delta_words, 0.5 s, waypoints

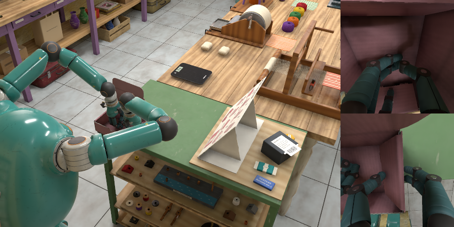R -144 1168 1273, 10 98 18, 85 1 -53, 39, tips 0 -34 146, 12 22 146, -12 21 146. L -231 1191 1352, 17 98 5, 56 -14 81, 0, tips 0 0 141, 12 3 143, -12 0 144. Base. Camera 2057, 1 63 77, 100 -2 0

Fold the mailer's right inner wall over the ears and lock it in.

R right 6 down 2 near 2 tipaway 0 close 20t500502500i500491500m500491500 L left 4 down 12 near 3 tipnear 1 tipleft 1t500479485i500514492m500517490 B500500500
